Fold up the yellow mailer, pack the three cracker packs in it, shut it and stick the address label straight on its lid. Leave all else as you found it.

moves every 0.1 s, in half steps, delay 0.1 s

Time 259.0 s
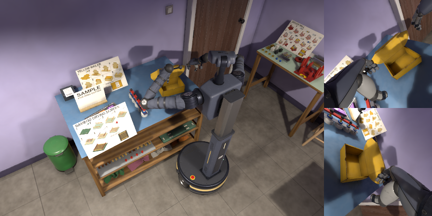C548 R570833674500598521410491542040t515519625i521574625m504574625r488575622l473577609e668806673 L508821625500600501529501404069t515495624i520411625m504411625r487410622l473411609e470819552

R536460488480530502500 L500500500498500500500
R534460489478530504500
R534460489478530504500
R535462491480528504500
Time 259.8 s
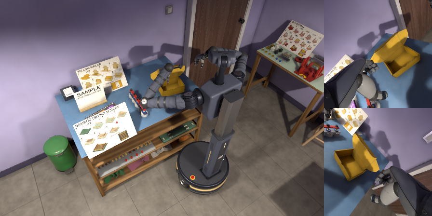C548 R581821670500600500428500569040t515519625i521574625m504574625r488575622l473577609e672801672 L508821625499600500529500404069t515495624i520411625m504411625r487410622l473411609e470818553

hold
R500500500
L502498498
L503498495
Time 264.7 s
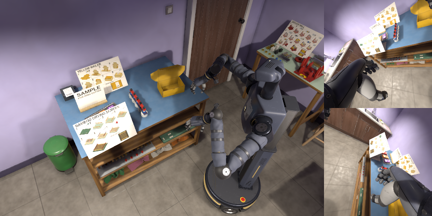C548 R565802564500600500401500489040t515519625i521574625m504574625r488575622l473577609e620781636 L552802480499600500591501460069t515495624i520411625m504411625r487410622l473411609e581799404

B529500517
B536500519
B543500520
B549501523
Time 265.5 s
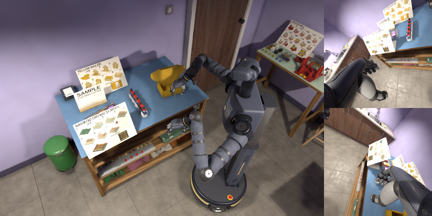C548 R525802558500600500402500480040t515519625i521574625m504574625r488575622l473577609e575781635 L520802473499600500595501468069t515495624i521411625m504411625r487410622l473411609e557799400

B569502527
B571503528
B572503528
B571503527
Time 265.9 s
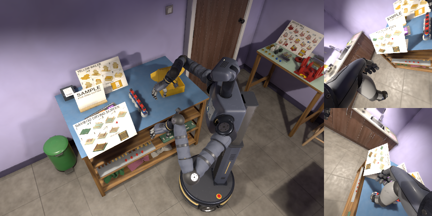C548 R487802548500600500404500471040t515519625i521574625m504574625r488575622l473577609e525781628 L490802463499600499597500477069t515495624i520411625m504411625r487410622l473411609e531799393

B570502525
B569502524
B567502525
B564502524
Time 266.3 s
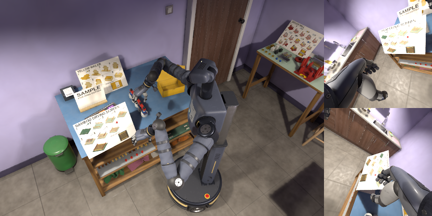C548 R458802538500600500407500464040t515519625i521574625m504574625r488575622l473577609e495781622 L467802453500600500599500484069t515495624i521411625m504411625r487410622l473411609e515799387

B560502521
B555502519
B550502517
R505498503 B545501514
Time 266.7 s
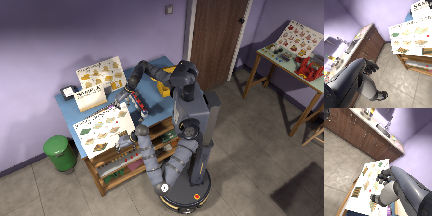C548 R426802524500600500410500457040t515519625i521574625m504574625r488575622l473577609e454781610 L442802441500600500600500492069t515495624i521411625m504411625r487410622l473411609e495799378

R505498503 B538501512
B531501511
B524501509
B517501505
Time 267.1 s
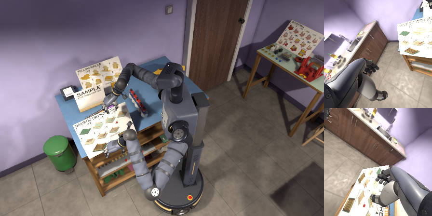C548 R410802516500600500412500453040t515519625i521574625m504574625r488575622l473577609e436781604 L429802434500600500600500496069t515495624i520411625m504411625r487410622l473411609e485799373

B509501502
hold
hold
hold
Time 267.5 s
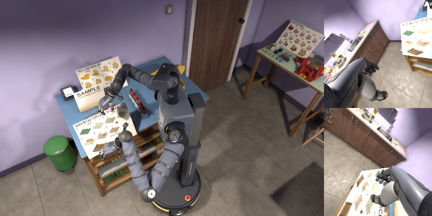C548 R407802515500600500412500453040t515519625i521574625m504574625r488575622l473577609e434781603 L426802432500600500600500496069t515495624i520411625m504411625r487410622l473411609e483799373

hold
hold
hold
hold
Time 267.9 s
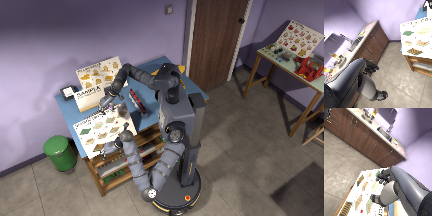C548 R407802515500600500412500453040t515519625i521574625m504574625r488575622l473577609e434781603 L427802432500600499600500497069t515495624i521411625m504411625r487410622l473411609e483799373

hold
hold
hold
R473516526500496500500t500494500i500507500m500507500r500507500l500506500 B500500500
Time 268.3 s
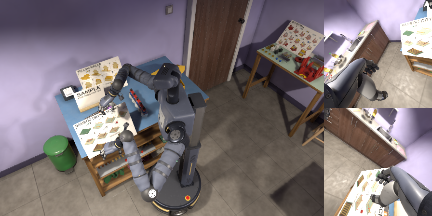C548 R407802515500600500412500453040t515519625i521574625m504574625r488575622l473577609e434781603 L427802432500600499600500497069t515495624i521411625m504411625r487410622l473411609e484799373

R448530554500492500500t500485500i500515500m500515500r500514500l500512500
R438536568500490500500i500514500m500514500r500514500
R439534570500490500500
R438534566500492500500
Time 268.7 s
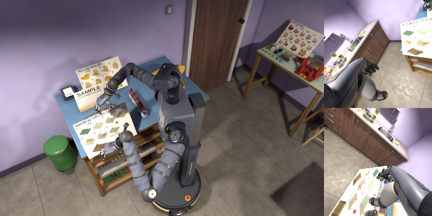C548 R398807524500600500414500448064t515507625i521586626m504586625r488586622l472588609e441784611 L427802432500600500600500497069t515495624i521411625m504411625r487410622l473411609e484799373

R439534562500492500500
R439534562500490502500
R438534564498490502500
R438536566498492500500
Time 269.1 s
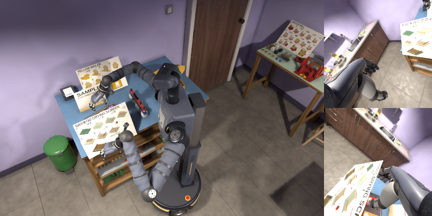C548 R383816540500600500419500442070t515504624i521589626m504589625r488590622l472589609e449786618 L427802432500600500600500497069t515495624i521411625m504411625r487410622l473411609e484799373

R440536565500492500500
R442538563500492502500
R444540556500492502500
R451550549500492500500e493508493
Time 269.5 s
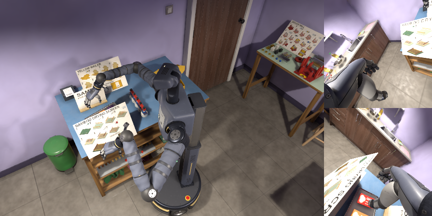C548 R370824554500600500423500437070t515504624i521589626m504589625r488590622l472589609e450788618 L427802432500600499600500497069t515495624i520411625m504411625r487410622l473411609e484799373

R459562541500494500500
R470576533500496502500
R479588525500496502500
R482590520
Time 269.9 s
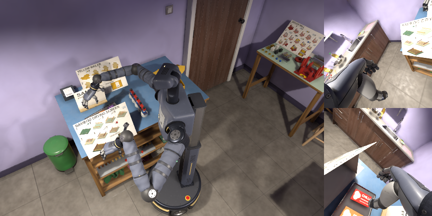C548 R362836562500600499425500433070t515504624i521589626m504589625r488590622l472589609e449791616 L427802432500600499600500497069t515495624i521411625m504411625r487410622l473411609e484799373

R481590518500498500500
R483590518502496500500
R485592515
R490596510
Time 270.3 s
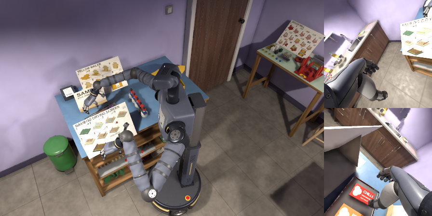C548 R357859566501600500427500431070t515504624i521589626m504589625r488590622l472589609e446800611 L427802432500600499600500497069t515495624i521411625m504411625r487410622l473411609e484799373

R497592505e492532479
R502556500
hold
hold
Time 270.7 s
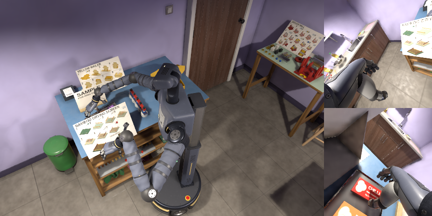C548 R357874567501600500427500431070t515504624i521589626m504589625r488590622l472589609e445805608 L427802432500600499600500497069t515495624i521411625m504411625r487410622l473411609e484799373

hold
R500500500
hold
R498518498
